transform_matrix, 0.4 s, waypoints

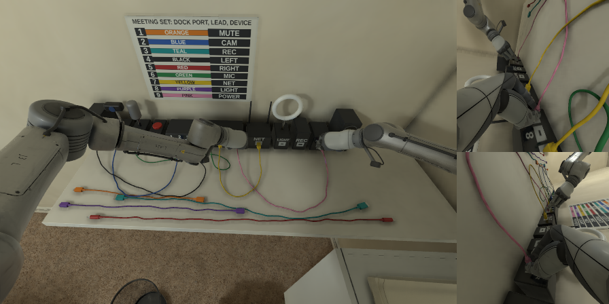R 704 -381 46, 62 -4 -78, 6 100 0, 0, tips 17 40 135, 17 62 136, 7 48 68, -11 46 60. L 713 -37 47, 63 -4 -77, 6 100 0, 0, tips 17 -40 133, 17 -61 136, 7 -49 68, -11 -47 60. Base. Head 0 47. Camera 131 -2 633, 68 0 -73, 0 -100 0
right matrix: -0.782 0.061 0.620 0.704 0.046 0.998 -0.041 -0.381 -0.622 -0.003 -0.783 0.046; gripper: 0.000; thumb: 0.017 0.040 0.135; index: 0.017 0.062 0.136; middle: 0.007 0.048 0.068; ring: -0.011 0.046 0.060
left matrix: -0.773 0.064 0.631 0.713 0.050 0.998 -0.041 -0.037 -0.632 0.000 -0.775 0.047; gripper: 0.000; thumb: 0.017 -0.040 0.133; index: 0.017 -0.061 0.136; middle: 0.007 -0.049 0.068; ring: -0.011 -0.047 0.060
base: 0.000 0.000 0.000
head: -0.001 0.819

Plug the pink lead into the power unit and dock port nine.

right matrix: -0.775 0.057 0.629 0.704 0.043 0.998 -0.037 -0.381 -0.631 -0.001 -0.776 0.045; thumb: 0.017 0.039 0.134; ring: -0.011 0.046 0.061
left matrix: -0.770 0.059 0.635 0.715 0.047 0.998 -0.036 -0.037 -0.636 0.002 -0.772 0.045; thumb: 0.017 -0.039 0.133; index: 0.017 -0.062 0.136; middle: 0.007 -0.048 0.068
head: -0.002 0.819
